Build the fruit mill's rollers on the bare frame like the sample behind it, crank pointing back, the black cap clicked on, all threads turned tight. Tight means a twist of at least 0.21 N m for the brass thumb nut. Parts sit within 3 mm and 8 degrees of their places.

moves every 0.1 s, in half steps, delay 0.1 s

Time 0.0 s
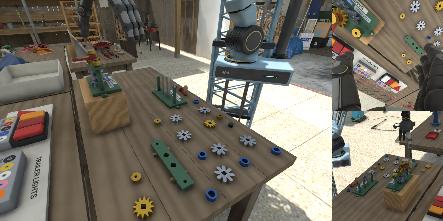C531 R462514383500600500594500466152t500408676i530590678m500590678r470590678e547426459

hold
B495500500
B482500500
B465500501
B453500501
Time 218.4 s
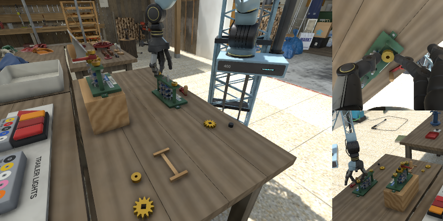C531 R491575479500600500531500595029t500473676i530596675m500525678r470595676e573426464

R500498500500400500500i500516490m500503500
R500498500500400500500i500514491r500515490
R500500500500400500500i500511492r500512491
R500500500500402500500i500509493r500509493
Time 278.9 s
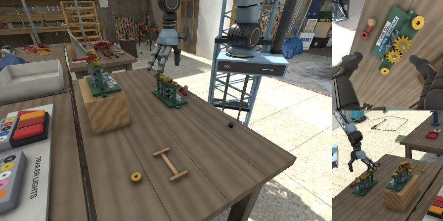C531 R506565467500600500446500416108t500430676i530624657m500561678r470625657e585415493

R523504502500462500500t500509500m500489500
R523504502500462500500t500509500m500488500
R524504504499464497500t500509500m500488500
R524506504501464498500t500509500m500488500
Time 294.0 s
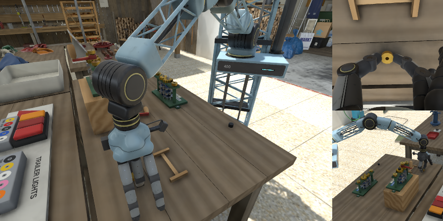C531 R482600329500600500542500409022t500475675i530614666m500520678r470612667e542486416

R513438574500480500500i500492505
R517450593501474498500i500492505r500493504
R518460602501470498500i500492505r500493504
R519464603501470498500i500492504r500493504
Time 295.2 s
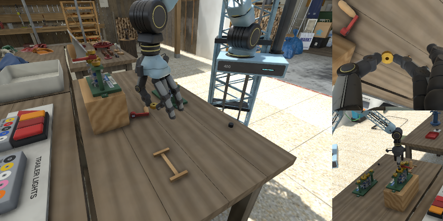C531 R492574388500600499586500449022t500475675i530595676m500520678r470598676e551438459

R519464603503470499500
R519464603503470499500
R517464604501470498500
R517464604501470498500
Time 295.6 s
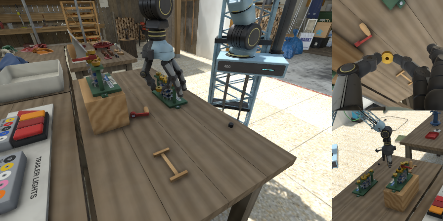C531 R496567409500600500595500469022t500475675i530595676m500520678r470597676e558428475

R519464605501470498500
R519464603503470499500
R519464603503470499500
R518464602501470498500
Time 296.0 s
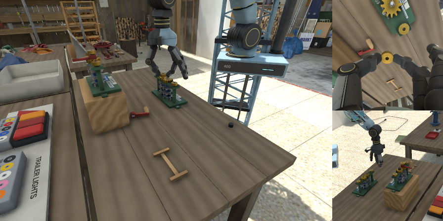C531 R500559430500600500600500491022t500475675i530595676m500520678r470597676e568420489

R518468600501472498500
R517478598500472500500
R513498578502478501500
R507522547503486499500
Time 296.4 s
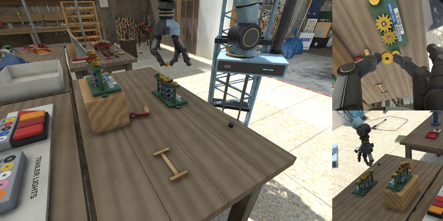C531 R504554451500600499599500512022t500475675i530595676m500520678r470597676e581415499

R503530519
R500520504
hold
hold
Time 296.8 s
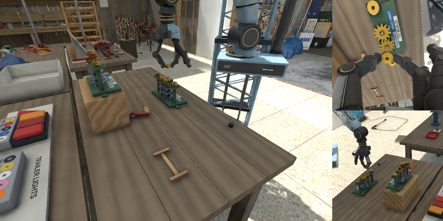C531 R504558455500600500599500516022t500475675i530595676m500520678r470597676e581415500

hold
R500516500
R500530500
R500538500
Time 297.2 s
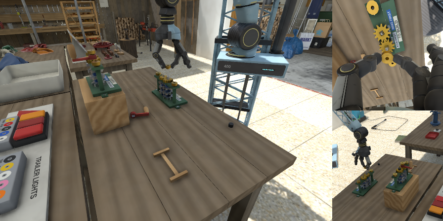C531 R504560455500600500599500515022t500475675i530595676m500520678r470597676e580415500

R500532500
R500522500
R500516500
R500514500
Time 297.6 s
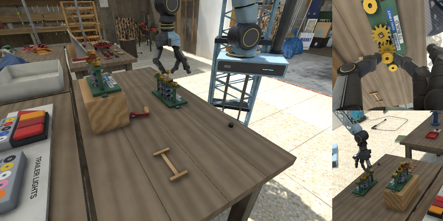C531 R504567455500600500599500515022t500475675i530595676m500520678r470597676e575417498

R502512501
hold
R502502501
hold
hold
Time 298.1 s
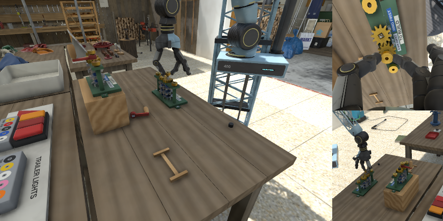C531 R504568455500600500599500515022t500475675i530595676m500520677r470597676e574417498

R502502501500536500500
R502502501500572500500
R502502501500590500500
R502502501500592500500
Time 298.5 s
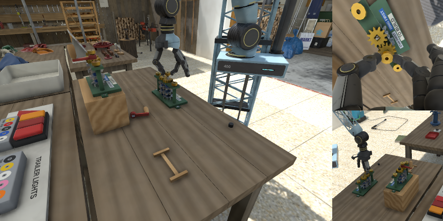C531 R504568455500600500599500484022t500475675i530595676m500520677r470597676e574417497

R502502501500592500500
R502502501500592500500
R502502501500592500500
R503502503500592500500
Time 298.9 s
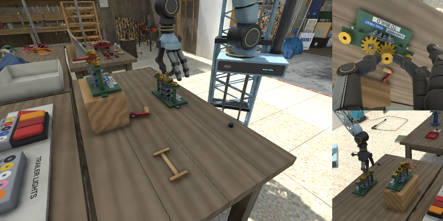C531 R504568455500600500568500427022t500475675i530595676m500520677r470597676e575417495

R503502503500592500500
R504502502502590501500
R504502502501590498500
R504502502501592498500
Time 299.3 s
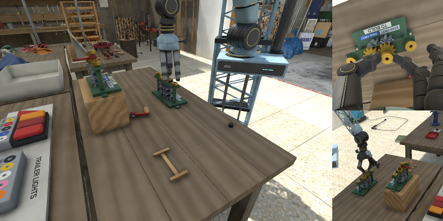C531 R504568455499600500511500401022t500475675i530595676m500520677r470597676e577417493

R504502502500592500500
R505502502500592500500
R505502502500570500500
R504502502501534498500
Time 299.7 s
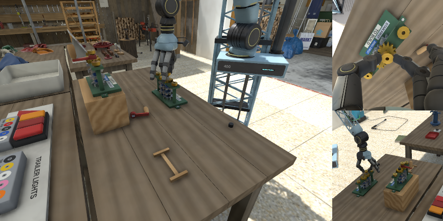C531 R504568455499600499449499414022t500476675i530595676m500521677r470597676e578417490

R504502500
hold
Rt500512496m500481493r500499500
Rt500506498m500491497
R504502500501498498500t500499500m500499500r500501500
R504502500501480498500m500501500r500501500
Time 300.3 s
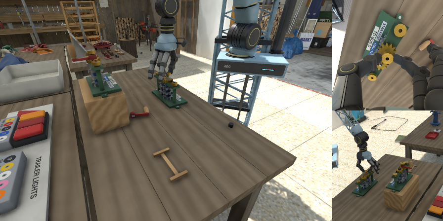C531 R504568455500600500443499418022t500476675i530595676m500521678r470596676e578417490

R504502500500456500500t500499500
R502500501500432500500t500499500
R502500501500418500500t500498500m500500499
R500500500500414500500t500494500i500504498m500504499r500503498
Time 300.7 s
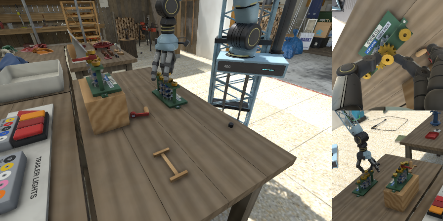C531 R504569455500600500468500405027t500474675i530595676m500524678r470598676e578417491

R500500500500412500500t500494500i500515492m500506500r500514492
R499498502500412500500t500495500i500520488r500516490
R500500500500412500500t500499500i500519488m500502500r500515490
R500498500500412500500i500515489r500512491
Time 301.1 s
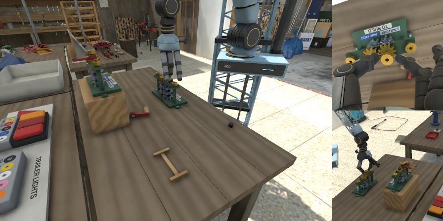C531 R504569455500600500530500405037t500468675i530608669m500529678r470609669e577417493

R500500500500410500500r500511491
R500500500500410500500i500506495
R500500500500412500500r500505496
R500498500500412500500m500500501
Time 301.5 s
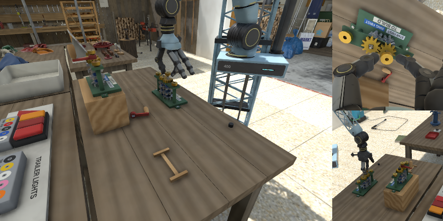C531 R504568455500600500581500442037t500468675i530622659m500529677r470622659e575417495

R500498500500412500500i500501499
R500500500500412500500
R500500500500434500500
R498500499500468500500
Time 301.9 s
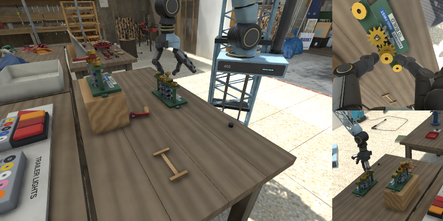C531 R504568455500600500600500501037t500468675i530624657m500529678r470625657e575417497

hold
hold
Rt500499501m500499500
R502498501500502500500t500503501m500495500
R500498500500504500500t500505500m500494500
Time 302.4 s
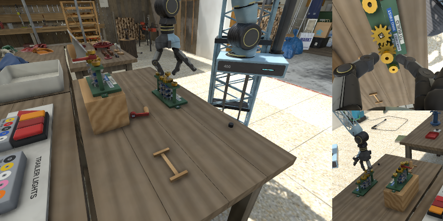C531 R504568455500600500599500516037t500468676i530624657m500529678r470625657e574417497

R500500500500506500500t500506500m500494500
R500500500500506500500t500506500m500494500
R500500500500504500500t500505500m500494500
R500500500500508500500t500501499m500498499
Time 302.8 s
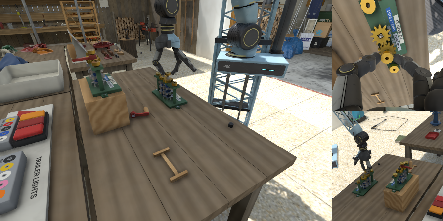C531 R504568455500600500599500512026t500473676i530624657m500522678r470625657e574417497

R500500500500526500500t500506498i500498502m500491497r500498501
R500500500500546500500t500511496i500494505m500484493r500495505
R500500500500568500500t500514495i500493506m500479491r500493506
R500500500500582500500i500492506r500492506
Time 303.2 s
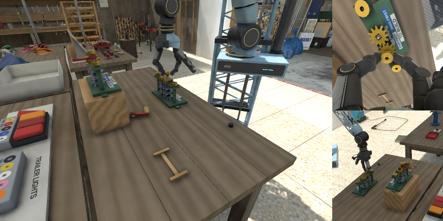C531 R504568455500600500600500494023t500474676i530622659m500521678r470622659e575417497

R500498500500588500500t500514495i500492506r500492506
R500498500500588500500i500492506m500480492r500492506
R500498500500588500500i500492505r500492505
R501498503500590500500i500492505r500492505
